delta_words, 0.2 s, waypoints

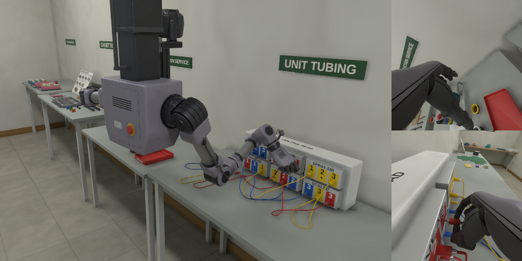R 455 612 1288, 38 89 27, 43 9 -90, 2, tips 15 34 108, 22 57 110, 5 45 63, -12 43 56, -28 40 51. L -227 431 1801, -18 94 30, -60 14 -79, 96, tips 15 12 123, 26 -105 124, 5 -106 125, -16 -106 122, -40 -102 103. Base. Camera 730, 0 31 95, 100 -1 0

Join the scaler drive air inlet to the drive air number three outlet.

R right 9 up 8 away 13 tipaway 4 cw 6 tipright 4 close 2t504520489i499482487m500499501r500500501l500500500 L right 0 tipnear 1 B500500500
